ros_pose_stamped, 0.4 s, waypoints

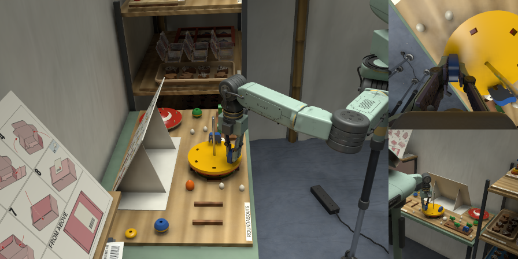R 713 8 98, 2 -1 -100, 77 -64 2, 16. Base. Camera 935 1151 916, -7 -85 -53, -99 12 -6
pose: {position: {x: 0.7133, y: 0.0081, z: 0.0982}, orientation: {x: 0.906, y: 0.422, z: 0.006, w: 0.007}}
gripper: {position: 0.0157}
base: {forward: 0.0000, left: 0.0000, turn_left: 0.000}

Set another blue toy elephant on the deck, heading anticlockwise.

pose: {position: {x: 0.7133, y: 0.0081, z: 0.0973}, orientation: {x: 0.906, y: 0.422, z: 0.006, w: 0.008}}
gripper: {position: 0.0299}
base: {forward: 0.0000, left: 0.0001, turn_left: 0.000}
